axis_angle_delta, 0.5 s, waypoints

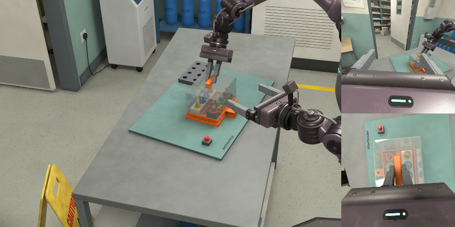R 549 -214 154, 17 48 -86, 93 -36 -2, 16. L 425 220 375, 73 -68 -7, -69 -73 -3, 110. Base. Camera 454 1279 1087, 14 -80 -59, -99 -13 -5

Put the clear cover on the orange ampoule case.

right position: -0.2 -0.1 -1.1; rotation: 0.39 -0.92 -0.01 1.7; gripper: 2.8
base: 0.0 0.0 0.0
